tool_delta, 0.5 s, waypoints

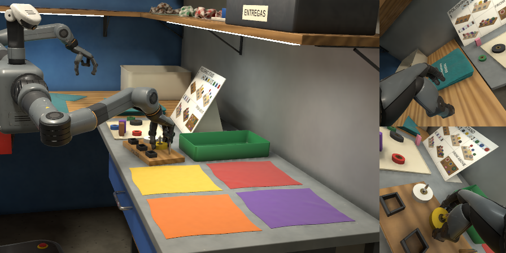R -88 511 1764, 0 100 1, 63 0 78, 50, tips 17 12 124, 26 79 125, 6 78 124, -13 42 57. L -502 342 2390, 1 100 1, -87 1 -49, 65, tips 17 -6 124, 27 -87 124, 6 -88 124, -13 -40 67. Base. Camera 549, 1 24 97, 100 -5 0

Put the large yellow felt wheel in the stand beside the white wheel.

R500500500500500500511t500493500i501507500m500507500r500499502 L500500500500500500499t500500500i500500500m500500500r500500500
